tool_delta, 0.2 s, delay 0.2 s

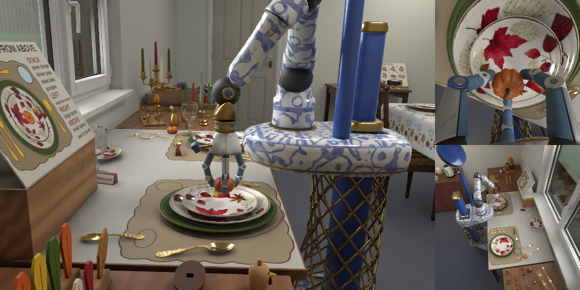R 26 373 1005, 0 100 -1, -2 1 100, 50, tips 0 -32 146, 29 17 146, -29 17 146. Base. Camera 457, 0 25 97, 100 -2 0

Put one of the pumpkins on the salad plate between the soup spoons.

R506514545499500505485t500510497i487493496m513492496 B500500500
